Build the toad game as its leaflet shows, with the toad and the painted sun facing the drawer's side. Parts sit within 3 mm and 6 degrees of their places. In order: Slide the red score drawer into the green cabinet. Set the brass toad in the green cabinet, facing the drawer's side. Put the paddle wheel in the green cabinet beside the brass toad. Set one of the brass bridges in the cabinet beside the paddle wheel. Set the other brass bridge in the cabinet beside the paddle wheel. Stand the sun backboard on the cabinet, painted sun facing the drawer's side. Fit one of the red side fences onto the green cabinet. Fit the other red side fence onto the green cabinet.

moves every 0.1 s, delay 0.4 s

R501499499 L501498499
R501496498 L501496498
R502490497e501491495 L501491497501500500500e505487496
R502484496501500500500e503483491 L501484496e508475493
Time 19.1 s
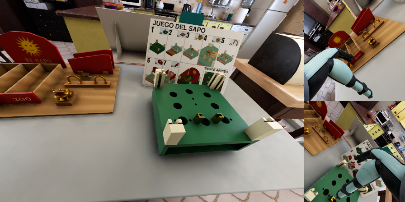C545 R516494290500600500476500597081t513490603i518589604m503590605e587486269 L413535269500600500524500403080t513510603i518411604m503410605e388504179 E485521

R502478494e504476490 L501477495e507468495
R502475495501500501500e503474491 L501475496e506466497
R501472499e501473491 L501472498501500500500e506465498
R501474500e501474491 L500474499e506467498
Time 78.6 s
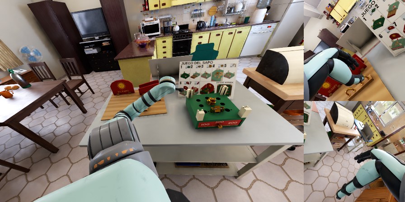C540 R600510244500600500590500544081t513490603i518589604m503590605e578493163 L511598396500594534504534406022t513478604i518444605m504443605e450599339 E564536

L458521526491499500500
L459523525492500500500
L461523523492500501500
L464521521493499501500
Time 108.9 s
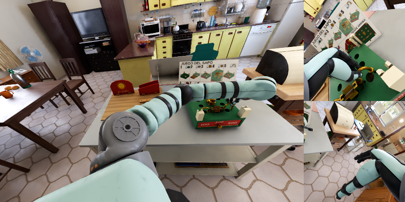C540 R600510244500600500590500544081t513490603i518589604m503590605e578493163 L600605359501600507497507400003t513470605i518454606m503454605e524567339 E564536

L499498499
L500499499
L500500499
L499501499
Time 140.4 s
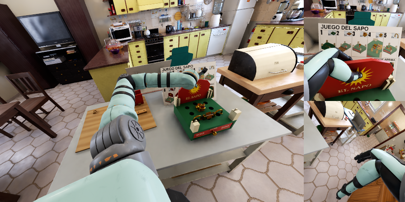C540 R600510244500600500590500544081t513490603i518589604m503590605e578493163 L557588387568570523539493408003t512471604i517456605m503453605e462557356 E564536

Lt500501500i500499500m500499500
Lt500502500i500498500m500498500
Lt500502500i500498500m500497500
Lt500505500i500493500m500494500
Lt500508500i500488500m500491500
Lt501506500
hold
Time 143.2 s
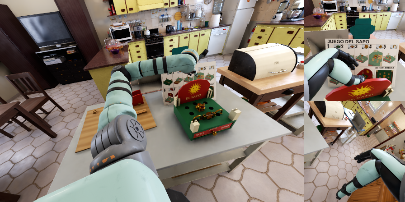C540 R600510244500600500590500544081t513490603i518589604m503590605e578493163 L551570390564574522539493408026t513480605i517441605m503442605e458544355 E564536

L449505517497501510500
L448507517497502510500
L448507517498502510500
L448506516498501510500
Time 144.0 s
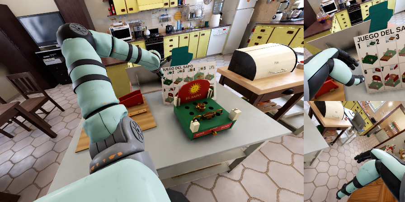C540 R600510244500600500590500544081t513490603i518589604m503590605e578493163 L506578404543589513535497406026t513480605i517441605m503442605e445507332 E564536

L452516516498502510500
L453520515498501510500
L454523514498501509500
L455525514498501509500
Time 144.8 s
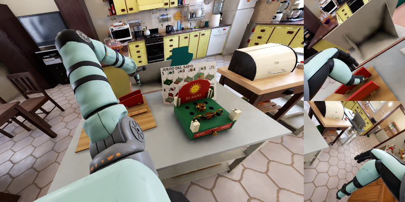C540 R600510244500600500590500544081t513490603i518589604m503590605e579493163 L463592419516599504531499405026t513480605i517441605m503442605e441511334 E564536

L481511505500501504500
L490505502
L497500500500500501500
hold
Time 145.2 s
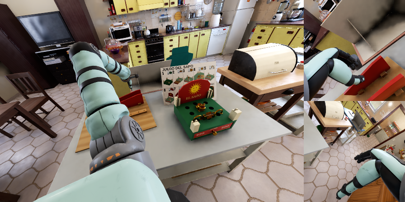C540 R600510244500600500590500544081t513490603i518589604m503590605e579493163 L444604425504600501530500405026t513480605i517441605m503442605e442520340 E564536

hold
hold
hold
hold
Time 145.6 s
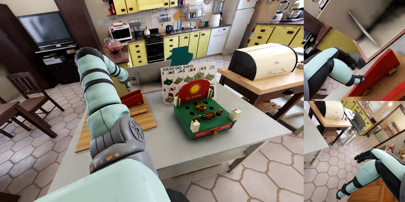C540 R600510244500600500590500544081t513490603i518589604m503590605e579493163 L439608427500600500529500404026t513480605i517441605m503442605e442523342 E564536

L500499499
hold
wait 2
L500508498
L500518498
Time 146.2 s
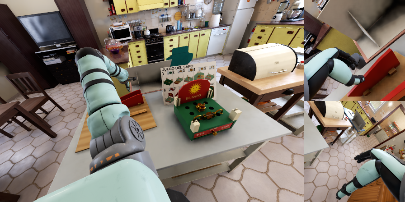C540 R600510244500600500590500544081t513490603i518589604m503590605e579493163 L439608427500600500529500404026t513480605i517441605m503442605e442523342 E564536

L500521499
L500520499
L500515499
L500510499
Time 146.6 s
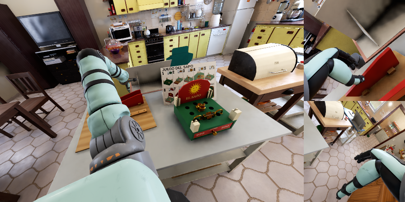C540 R600510244500600500590500544081t513490603i518589604m503590605e579493163 L439611427500600500529500404026t513480605i517441605m503442605e442524343 E564536

L500505498
hold
L499498499
hold
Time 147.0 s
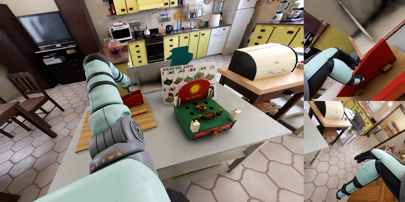C540 R600510244500600500590500544081t513490603i518589604m503590605e579493163 L440619427500600500529500404026t513480605i517441605m503442605e444529346 E564536

hold
Lt500496500i500502500m500503500
Lt500494500i500505500m500505500
Lt500494500
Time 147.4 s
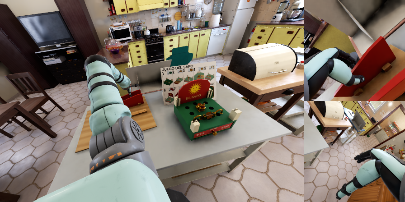C540 R600510244500600500590500544081t513490603i518589604m503590605e579493163 L439621427500600500529500404026t513480605i517441605m503442605e444531346 E564536

Lt500495500i500505500m500505500
Lt500495500i500505500m500505500
Lt500495500i500505500m500505500
Lt500495500i500505500m500505500
Lt500495500i500505500m500505500
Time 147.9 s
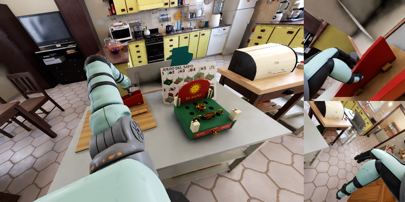C540 R600510244500600500590500544081t513490603i518589604m503590605e579493163 L439621427500600500529500404016t513475605i517446605m503446605e444531346 E564536

Lt500495500i500505500m500505500
Lt500498500i500503500m500501500
Lt500492497i500504498m500502498
Lt501485494i500507496m501504497
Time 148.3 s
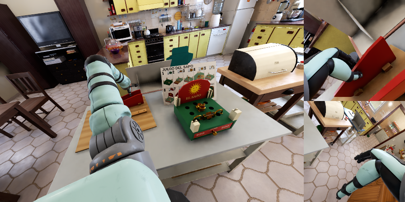C540 R600510244500600500590500544081t513490603i518589604m503590605e579493163 L439621427500600500529500404006t513470605i517451605m503451605e444531346 E564536

Lt502481492i500510495m501506497
Lt502483493
L500496498
L500486498m500507497
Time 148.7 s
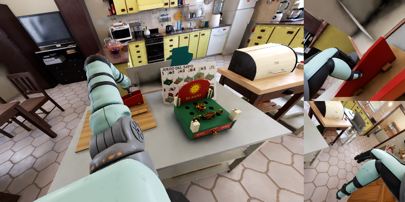C540 R600510244500600500590500544081t513490603i518589604m503590605e579493163 L439621427500600500529500404004t513470605i517453606m503452606e444531346 E564536

L500476499500501500500
L501471498
L502469498500500500500
L507463497500496500500
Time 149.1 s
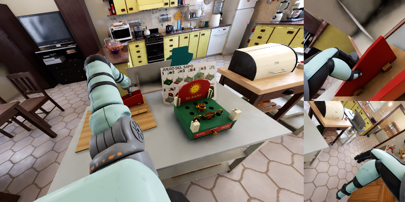C540 R600510244500600500590500544081t513490603i518589604m503590605e579493163 L439620427500600500529500404003t513468604i519453605m504452605e444530346 E564536

L512457496500492499500
L516455496501489499500
L519457495501488499500
L519464495501485498500e501491494
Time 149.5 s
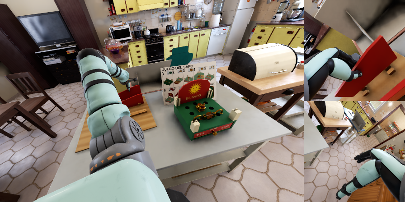C540 R600510244500600500590500544081t513490603i518589604m503590605e579493163 L440608427500600500529500404003t513468604i519453605m504453605e442524343 E564536

L518470495501483498500
L521471495501483498500
L523471495501485499500
L517478496500487499500
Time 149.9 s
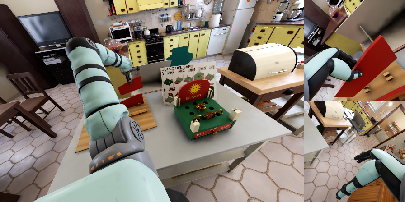C540 R600510244500600500590500544081t513490603i518589604m503590605e579493163 L449588425502600502548501412003t513468604i519453605m504453605e442514337 E564536

L510486496500488499500
L504493497
L500497499500498500500
L499498499
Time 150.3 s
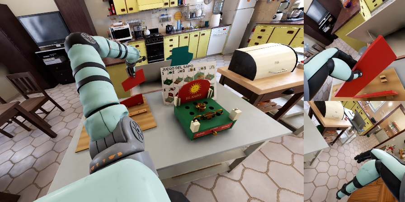C540 R600510244500600500590500544081t513490603i518589604m503590605e578493163 L457578424503600504565501424003t513468604i519453605m504453605e444513336 E564536

hold
hold
B502498501
B506494504
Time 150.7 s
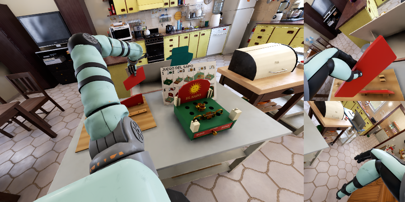C540 R600510244500600500590500544081t513490603i518589604m503590605e578493163 L459576423503600504572500431003t513468604i519453605m504453605e445513338 E564536

B509490507
B513486510
B517482513
B520478516
B524475519
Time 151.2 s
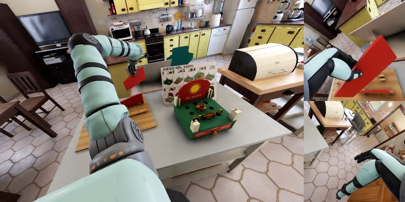C540 R600510244501600500590500545081t513490603i518589604m503590605e581493162 L459576423503600504572500430003t513468604i519453605m504453605e447513337 E564536

B527472521
B530468523
B534464526
B537462528
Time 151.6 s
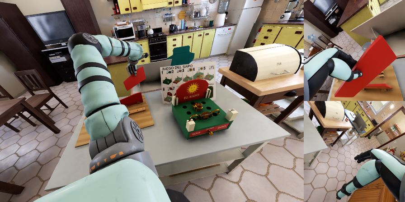C540 R601510243500600500590500544081t513490603i518589604m503590605e581493163 L459576423503600504572500430003t513468604i519453605m504453605e447513337 E564536

B539459530
B541457532
B544455534
B546453535
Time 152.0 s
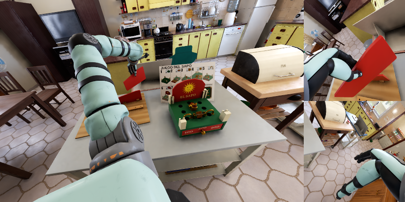C540 R601510243501600500590500544081t513490603i518589604m503590605e580493162 L459576423503600504572500430003t513468604i519453605m504453605e446513337 E564536

Lt503484494i498511496 B548451536
B549449537
B550448538
B551448538
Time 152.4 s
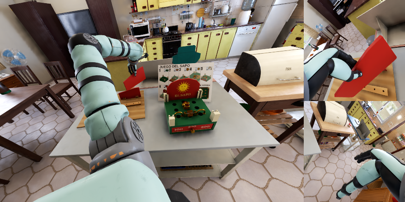C540 R600510244500600500590500544081t513490603i518589604m503590605e579493163 L459576423503600504572500430003t513468604i519453605m504453605e446513338 E564536

B551448539
B551448539
B551448539
B551448538
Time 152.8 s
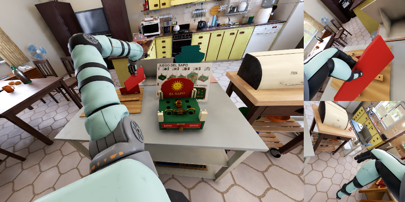C540 R600510244500600500590500544081t513490603i518589604m503590605e579493163 L459576423503600504572500430002t515468605i518453605m504454605e446513338 E564536

L500498498 B550449538
Lt500484493 B549450537
B547451536
B545453535
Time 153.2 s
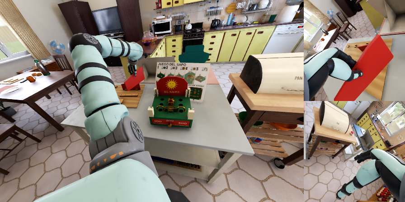C540 R600510244500600500590500544081t513490603i518589604m503590605e579493163 L459576424503600504572500430002t515468605i517453605m504454605e446513338 E564536

B544455533
B542457532
B539459530
B536462528
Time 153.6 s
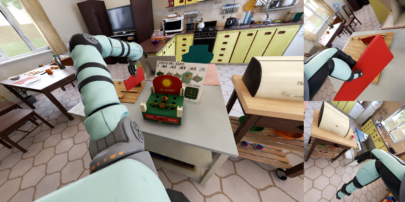C540 R600510244500600500590500544081t513490603i518589604m503590605e578493163 L458576424503600504572501430002t514468604i517453605m504454605e445513338 E564536

B534464526
B531468523
B527471521
B524475518
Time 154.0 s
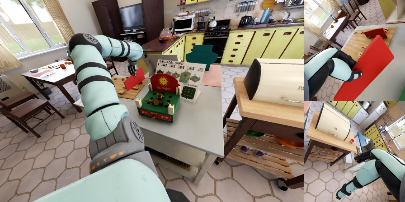C540 R600510244500600500590500544081t513490603i518589604m503590605e578493163 L458576423503600504572501430002t514468604i517453605m504454605e445513338 E564536

B521479516
B517482513
B512486510
B509490507
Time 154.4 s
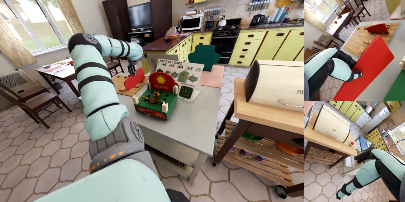C540 R600510244500600500590500544081t513490603i518589604m503590605e580493163 L458576423503600504572501430002t514468604i517453605m504454605e446513337 E564536

B505494504
hold
hold
hold
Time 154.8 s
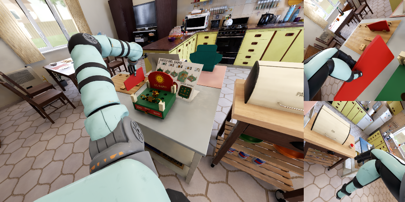C540 R600510244500600500590500544081t513490603i518589604m503590605e577493163 L458576423503600504572501430002t514468604i517453605m504454605e444513338 E564536

Lt500484494
hold
hold
hold
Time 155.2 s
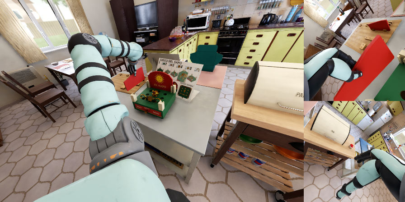C540 R600510244500600500590500544081t513490603i518589604m503590605e578493163 L458576423503600504572500430002t514468604i517453605m504454605e445513338 E564536

hold
hold
hold
L504497499501495499500
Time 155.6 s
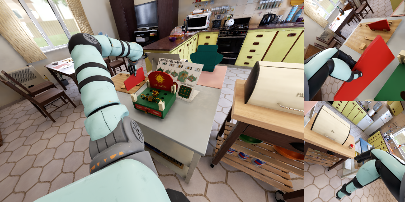C540 R600510244500600500590500544081t513490603i518589604m503590605e578493163 L459576423503600504572500430003t514469604i517453605m504454605e445513338 E564536

L510497500501489499500
L513498500501486499500
L511499500501486499500
L508502500501490499500
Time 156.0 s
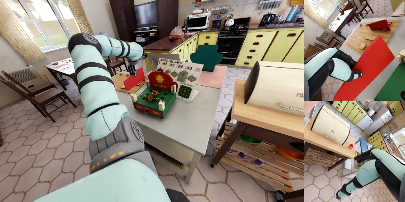C540 R600510244500600500590500544081t513490603i518589604m503590605e579493163 L459576423503600504572500431003t514469604i517453605m504454605e446514338 E564536

L504505499501495499500
L501503499
L500500498
hold
